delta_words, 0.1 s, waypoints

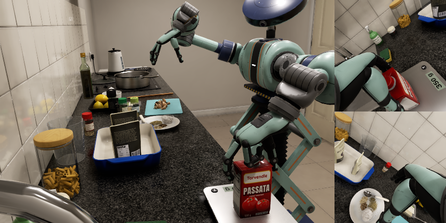R -8 161 1241, 0 100 0, -99 0 -16, 96, tips 15 -12 123, 21 106 124, 4 106 125, -13 107 122. L 169 324 582, 1 100 0, 98 -1 18, 89, tips 15 7 124, 24 -97 125, 7 -98 126, -11 -42 59. Camera 452, -2 29 96, 100 5 0

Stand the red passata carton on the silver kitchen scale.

R near 1 L right 3 up 30 near 1 tipaway 0 open 7t500506499i500493500m500491500r501501505
